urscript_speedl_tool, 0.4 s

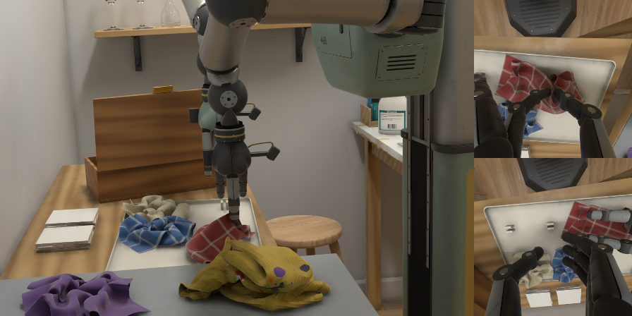R -58 373 1605, -1 100 -2, 5 -2 -100, 30, tips 0 -24 145, 23 23 147, 0 23 147, -23 22 146. L -26 427 1429, 1 100 2, 4 2 -100, 1, tips 0 9 144, 23 -102 130, 0 -10 147, -23 -102 130. Base. Camera 511, -1 22 98, 100 5 0

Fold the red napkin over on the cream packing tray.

speedl(in_tool([0.001, -0.029, -0.007, 0.00, 0.00, 0.00]), a=5) # right
rq_move(194) # right
set_thumb([0.000, 0.000, 0.000]) # right
set_index([0.000, 0.000, 0.000]) # right
set_middle([0.000, 0.000, 0.000]) # right
set_ring([0.000, 0.000, 0.000]) # right
speedl(in_tool([-0.006, -0.007, -0.019, 0.00, 0.00, 0.00]), a=5) # left
rq_move(254) # left
set_thumb([0.000, 0.000, 0.000]) # left
set_index([0.000, 0.000, 0.000]) # left
set_middle([0.000, 0.000, 0.000]) # left
set_ring([0.000, 0.000, 0.000]) # left
set_base([0.000, 0.000, 0.000])
